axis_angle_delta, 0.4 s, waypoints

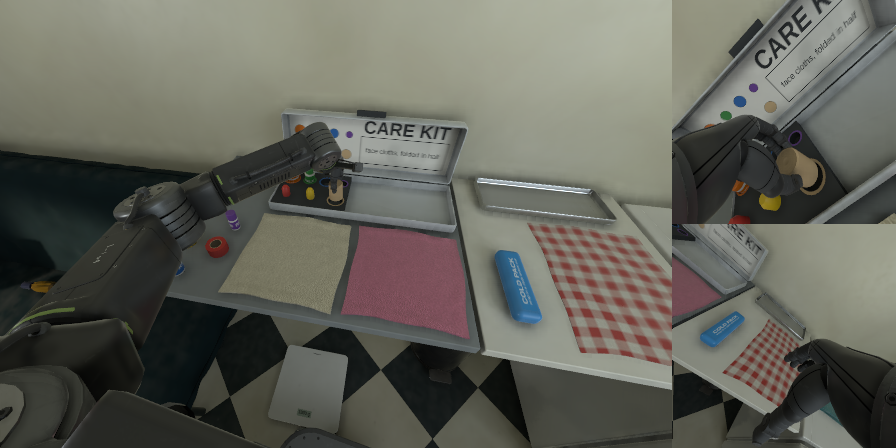R 351 -441 220, 0 0 -100, 100 0 0, 81, tips 13 -10 103, 18 89 104, 3 90 105, -11 90 102, -24 88 86. L 670 177 85, 7 1 -100, -99 -10 -7, 32, tips 13 -17 105, 20 -61 105, 5 -62 105, -9 -36 47, -18 -35 43. Base. Head 16 46. Camera 131 21 512, 67 19 -72, 28 -96 0

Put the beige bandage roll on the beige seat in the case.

right position: 0.0 0.0 0.0
left position: 0.0 0.1 -0.4; rotation: -0.72 -0.59 -0.36 0.2; gripper: 1.7; thumb: 0.1 -1.4 -0.3; index: -0.1 0.9 -0.2; middle: 0.0 0.6 -0.2; ring: 0.0 0.0 0.0; little: 0.0 0.0 0.0
base: 0.0 0.0 0.0
head: -0.1 0.0
